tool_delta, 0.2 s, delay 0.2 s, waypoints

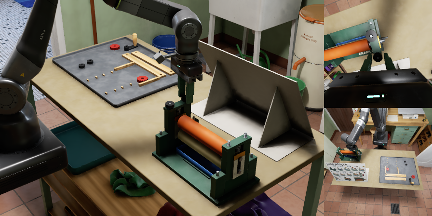R 64 705 1243, 0 100 0, -47 0 89, 35. Base. Camera 890, -1 51 86, 100 1 0

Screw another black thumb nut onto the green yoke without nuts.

R512588478500500469500 B500500500
